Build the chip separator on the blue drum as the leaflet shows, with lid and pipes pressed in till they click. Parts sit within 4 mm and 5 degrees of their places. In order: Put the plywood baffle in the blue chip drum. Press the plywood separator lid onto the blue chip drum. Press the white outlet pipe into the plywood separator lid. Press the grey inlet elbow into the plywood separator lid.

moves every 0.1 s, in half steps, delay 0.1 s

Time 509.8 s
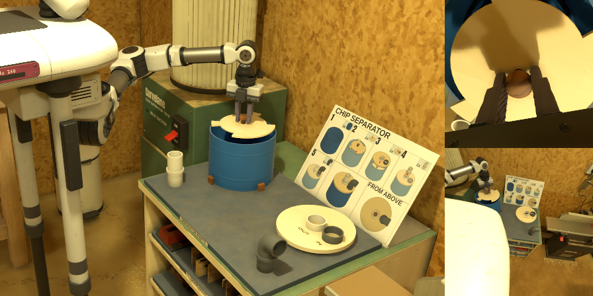C526 R527684670500600500593500463027e439639677

hold
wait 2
R500502500
R500510500
R500516500
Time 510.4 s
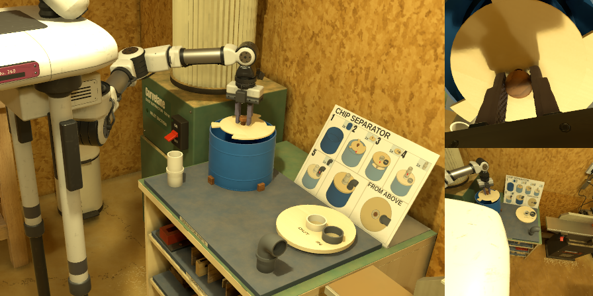C526 R528685670500600500593500463027e439639678

R500522500
R500526498
R500538498
R500548500
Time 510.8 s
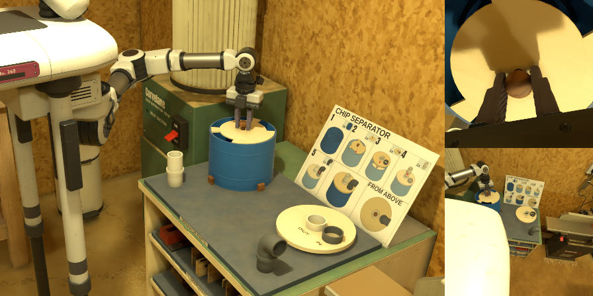C526 R528690670500600500593500463027e439642678

R500556500
R500556500
R500554500
R500546500
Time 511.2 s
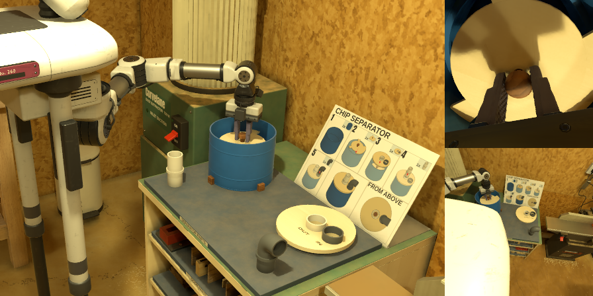C526 R528701670500600500593500463027e438647679

R500536500
R500524500
R500516500
R500510500
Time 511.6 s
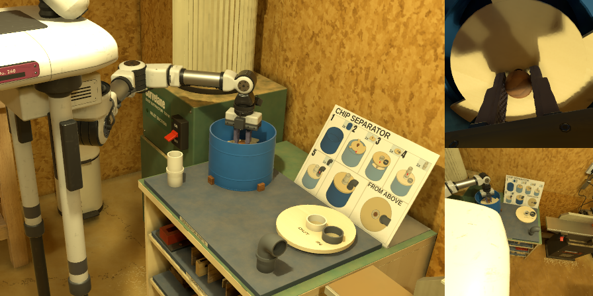C526 R528708670500600500593500463027e438651679

R500506500
hold
hold
R500500500500500500512
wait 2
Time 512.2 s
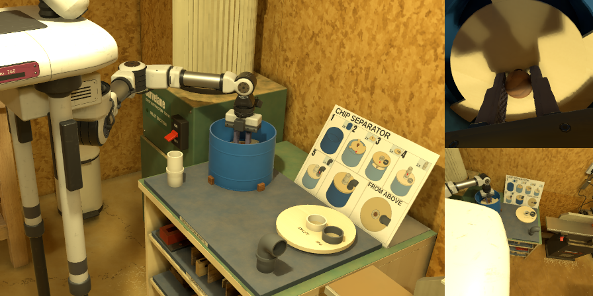C526 R528709670500600500593500463027e438651679

hold
hold
hold
R500492500500500500521
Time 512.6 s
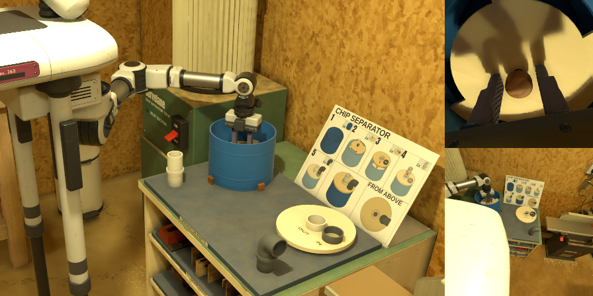C526 R528709670500600500593500463039e438651679

R500474500
R500448500
R500420500
R505404491500498500500
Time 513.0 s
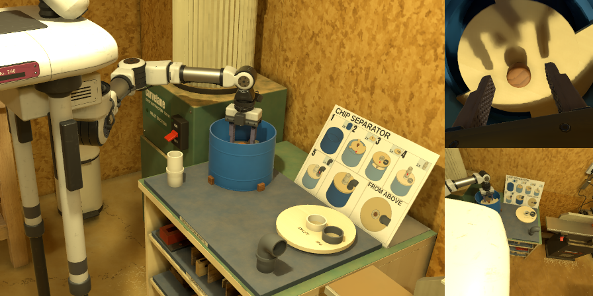C526 R528702670500600500593500463060e438649679

R512398479500494500500
R526420457500488500500
R543452431500480500500
R557484411500474500528
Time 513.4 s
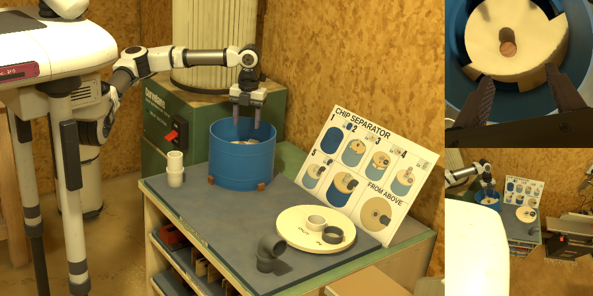C526 R531684664500600501595500469060e442639677

R562496403500470500500
R562502403500470500500
R560502403498468500500
R560508405498468500500
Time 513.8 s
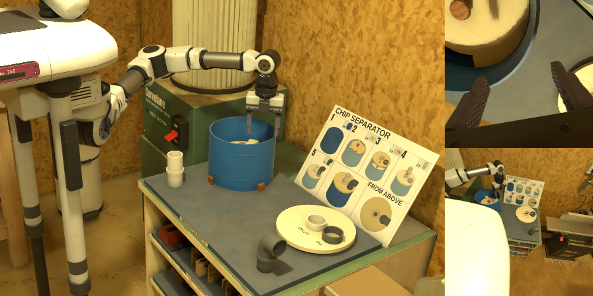C526 R544683645500600501599500489080e456636671

R560512405500468500500
R560516405500468500500
R560520405500468498500
R558528407500470498500
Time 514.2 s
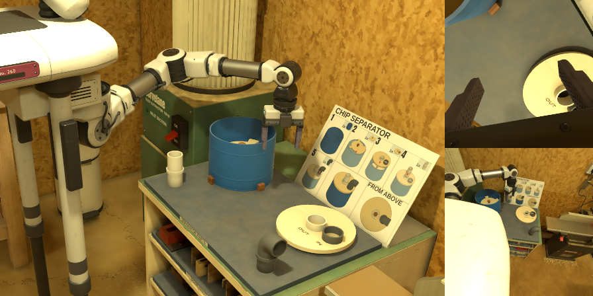C526 R556686626499600500599501512088e472635662

R557534407500470498500
R557538409500468500500
R557542411500468500500
R555546412500468498500
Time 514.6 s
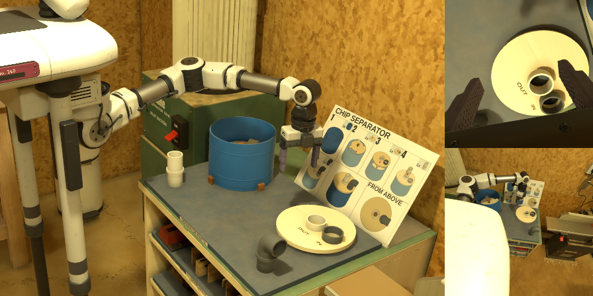C526 R568693607499600501594501534088e487637650

R553550414500470498500
R546558425500474498500
R536572444500482498500
R523572467500490498500
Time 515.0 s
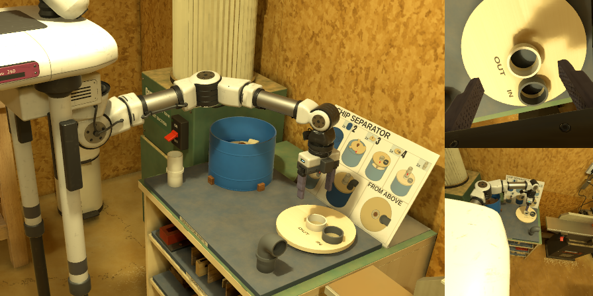C526 R578704591499600501585500552088e499643635

R509558487
R502536498
R500516500
hold
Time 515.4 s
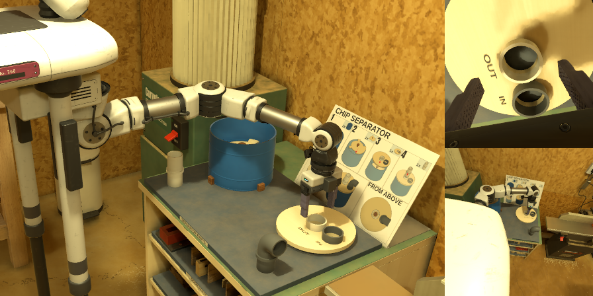C526 R580714588500600500584500554088e501649631

hold
hold
R500512502
R502528502
R502546502
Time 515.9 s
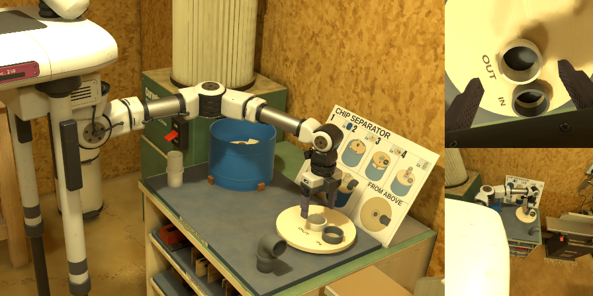C526 R580716588500600500584500554088e501649631

R500554500500498500491
R500548500
R500534500500500500500
R500516500
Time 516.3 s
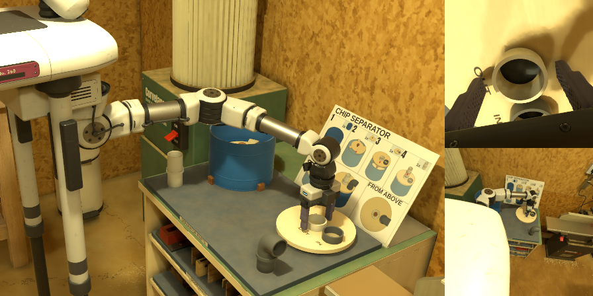C526 R580725588500600500583500555079e502654631

hold
hold
R500500502500500500460
R500502500500500500460
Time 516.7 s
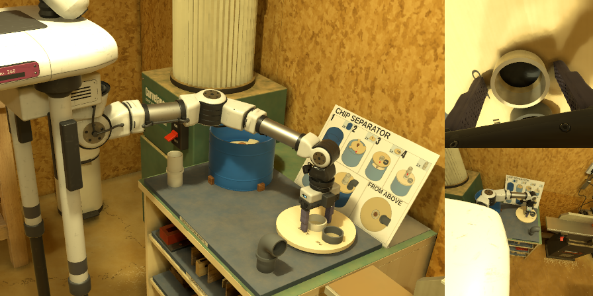C526 R580727588500600500584500555064e502655631

R500502500500500500460
R500502498500500500490
R500502500500500500490
R500502500500500500490
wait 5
R500486498
R500466500
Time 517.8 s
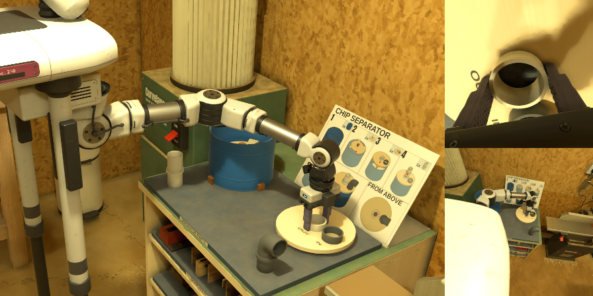C526 R580727589500600500584500555059e502655631

R496432504
R491408513
R483398528e481456530
R474402543
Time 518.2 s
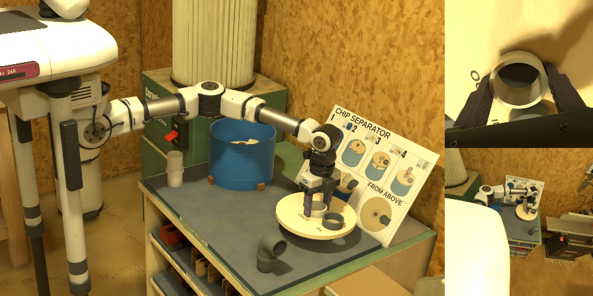C526 R579713590500600500584500555059e501649633

R467406552
R464408556
R462410558
R460414563
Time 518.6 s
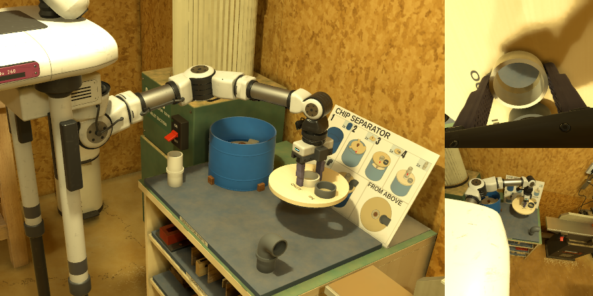C526 R572695601500600500584500555059e494640642

R457422569
R454432575
R448448582
R445460586
